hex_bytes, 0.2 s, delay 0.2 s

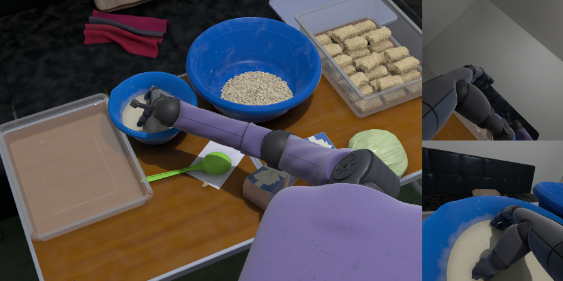R -183 1286 1156, -50 85 17, 24 -5 97, 79, tips 17 -7 105, 26 88 107, 7 88 107. L -204 1064 492, 39 -10 92, 90 23 -36, 83, tips 17 11 104, 26 -92 107, 7 -92 107. Camera 1342, 0 78 63, 100 0 0

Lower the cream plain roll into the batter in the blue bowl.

8B28226238168ED7FF000800800800800800800800800800800800800800800800000800800800800800800800800800
